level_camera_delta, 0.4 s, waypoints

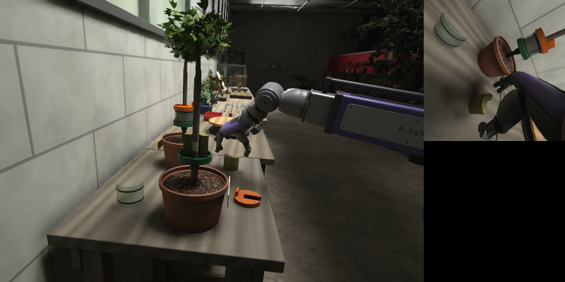R 82 263 769, 15 93 34, -92 1 39, 80, tips 15 1 122, 24 99 121, 6 92 123, -9 31 78, -18 32 70. Base. Camera 1180, 2 29 96, 100 -5 0

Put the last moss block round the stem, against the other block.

R497502499525501490497t500501500i500495502m500500500r500500499l501500500 B500500500
